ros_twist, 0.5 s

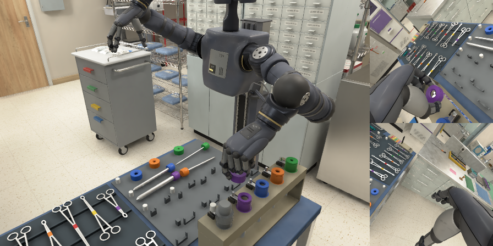R 540 6 394, 0 0 -100, 100 0 0, 96, tips 15 -12 123, 21 106 124, 4 106 125, -13 107 122, -28 104 102. L 541 568 186, 0 -1 -100, -98 22 0, 20, tips 15 -22 124, 16 -69 125, 7 -45 63, -10 -42 56, -22 -42 51. Base. Camera 924 926 590, -49 -74 -46, -83 56 -3

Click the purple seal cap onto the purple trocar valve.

right_twist: {linear: {x: 0.000, y: 0.000, z: 0.000}, angular: {x: 0.00, y: 0.00, z: 0.00}}
right_gripper: {position: 0.096}
right_thumb: {thumb_x: 0.000, thumb_y: 0.000, thumb_z: 0.000}
right_index: {index_x: 0.000, index_y: 0.000, index_z: 0.000}
right_middle: {middle_x: 0.000, middle_y: 0.000, middle_z: 0.000}
right_ring: {ring_x: 0.000, ring_y: 0.000, ring_z: 0.000}
right_little: {little_x: 0.000, little_y: 0.000, little_z: 0.000}
left_twist: {linear: {x: 0.029, y: 0.076, z: -0.020}, angular: {x: 0.00, y: 0.00, z: 0.00}}
left_gripper: {position: 0.004}
left_thumb: {thumb_x: 0.000, thumb_y: 0.000, thumb_z: 0.000}
left_index: {index_x: 0.000, index_y: 0.000, index_z: 0.000}
left_middle: {middle_x: 0.000, middle_y: 0.000, middle_z: 0.000}
left_ring: {ring_x: 0.000, ring_y: 0.000, ring_z: 0.000}
left_little: {little_x: 0.000, little_y: 0.000, little_z: 0.000}
cmd_vel: {linear: {x: 0.000, y: 0.000}, angular: {z: 0.000}}
